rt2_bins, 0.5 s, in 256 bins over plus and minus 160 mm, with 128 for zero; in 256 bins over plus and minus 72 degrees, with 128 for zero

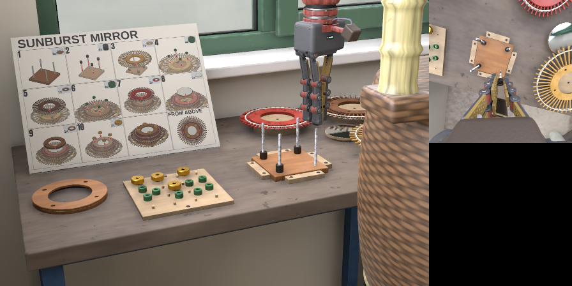R 416 95 127, 0 0 -100, 40 -92 -1, 13. Camera -647 569 474, 92 -23 -33, -25 -97 -3

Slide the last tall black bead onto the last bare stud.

0 128 129 127 128 128 128 237
